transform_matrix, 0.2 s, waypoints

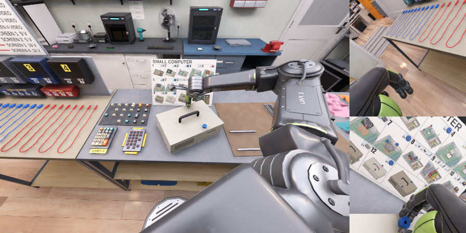R 504 -346 112, 0 1 -100, 83 -55 0, 13, tips 14 30 124, 24 58 126, 6 57 125, -10 40 62, -21 40 56. L 346 468 219, 0 0 -100, -82 -57 0, 39, tips 15 -20 124, 23 -74 126, 6 -74 125, -10 -40 66, -21 -39 60. Base. Head -28 48. Camera 91 -37 572, 59 -31 -74, -47 -88 0
right matrix: 0.551 0.834 0.000 0.504 0.834 -0.551 0.006 -0.346 0.005 -0.003 -1.000 0.112; gripper: 0.013; thumb: 0.014 0.030 0.124; index: 0.024 0.058 0.126; middle: 0.006 0.057 0.125; ring: -0.010 0.040 0.062; little: -0.021 0.040 0.056
left matrix: 0.573 -0.820 0.000 0.346 -0.820 -0.573 0.002 0.468 -0.002 -0.001 -1.000 0.219; gripper: 0.039; thumb: 0.015 -0.020 0.124; index: 0.023 -0.074 0.126; middle: 0.006 -0.074 0.125; ring: -0.010 -0.040 0.066; little: -0.021 -0.039 0.060
base: 0.000 0.000 0.000
head: -0.487 0.837

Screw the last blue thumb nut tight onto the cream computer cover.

right matrix: 0.849 0.529 -0.003 0.504 0.529 -0.849 -0.002 -0.346 -0.004 0.000 -1.000 0.113; gripper: 0.000; thumb: 0.017 0.045 0.119; index: 0.022 0.048 0.122; middle: 0.005 0.049 0.121; ring: -0.010 0.040 0.060; little: -0.021 0.040 0.054
left matrix: 0.572 -0.820 -0.001 0.346 -0.820 -0.572 0.001 0.468 -0.001 0.000 -1.000 0.219; gripper: 0.040; thumb: 0.015 -0.019 0.124; ring: -0.010 -0.041 0.065; little: -0.021 -0.039 0.059
